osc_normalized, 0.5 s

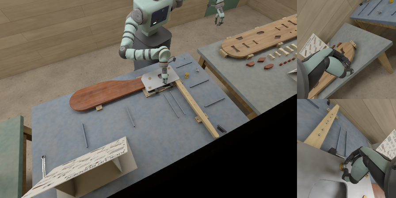R 589 -352 47, 0 0 -100, 77 -63 0, 4, tips 7 26 91, 16 47 93, 5 38 53. L 466 355 150, 0 0 -100, -98 20 -1, 12, tips 13 -27 104, 18 -52 105, 3 -52 105. Base. Camera 1019 -820 845, -42 31 -85, 62 78 -3

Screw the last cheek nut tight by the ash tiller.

[-0.031, -0.003, 0.171, -0.006, 0.003, 0.258, 0.74, 0.037, -0.007, -0.007, -0.003, 0.045, -0.003, 0.000, -0.007, 0.037, -0.001, -0.003, 0.002, 0.000, 0.000, 0.000, 0.68, 0.000, 0.000, 0.000, 0.000, 0.000, 0.000, 0.000, 0.000, 0.000, 0.000, 0.000, 0.000]
